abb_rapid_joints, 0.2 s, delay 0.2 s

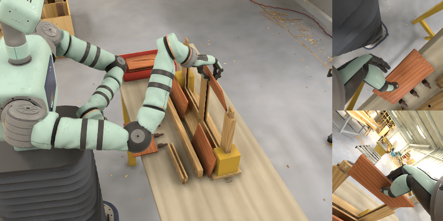R joints 76 22 -31 86 59 -112 80, 618 -38 348, 30 1 -95, 95 7 30, 9, tips 13 29 104, 18 50 106, 3 52 104. L joints 59 20 -91 123 77 -136 -8, 309 35 34, 90 14 -41, 40 6 91, 40, tips 12 -13 104, 18 -66 105, 3 -66 105. Torso joints 307. Base. Camera 335 -989 1075, 10 74 -67, 99 -14 0
T_ROB_R: MoveAbsJ [76.2,21.9,-31.1,86.3,58.8,-112.2,80.4], vmax, fine, tool0;
T_ROB_R: g_MoveTo 9.3;
T_ROB_R: Set_thumb [12.9,29.3,103.9];
T_ROB_R: Set_index [18.3,50.2,105.5];
T_ROB_R: Set_middle [2.9,52.2,104.2];
T_ROB_L: MoveAbsJ [58.6,19.9,-91.3,122.8,77.2,-135.9,-8.1], vmax, fine, tool0;
T_ROB_L: g_MoveTo 39.8;
T_ROB_L: Set_thumb [12.5,-13.3,104.3];
T_ROB_L: Set_index [17.7,-65.7,104.9];
T_ROB_L: Set_middle [3.1,-65.6,105.0];
Set_torso [306.9];
Set_base [0.0,0.0,0.0];

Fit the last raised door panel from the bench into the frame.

T_ROB_R: MoveAbsJ [75.7,21.8,-32.0,85.7,57.2,-110.2,79.3], vmax, fine, tool0;
T_ROB_R: g_MoveTo 0.0;
T_ROB_R: Set_thumb [14.7,43.2,99.0];
T_ROB_R: Set_index [17.1,37.2,100.5];
T_ROB_R: Set_middle [3.3,49.6,103.3];
T_ROB_L: MoveAbsJ [57.7,22.5,-90.4,116.6,67.5,-123.1,-21.0], vmax, fine, tool0;
T_ROB_L: g_MoveTo 37.0;
T_ROB_L: Set_thumb [12.5,-16.3,104.2];
T_ROB_L: Set_index [17.7,-63.7,104.9];
T_ROB_L: Set_middle [3.1,-63.6,105.0];
Set_base [-0.1,0.0,0.0];
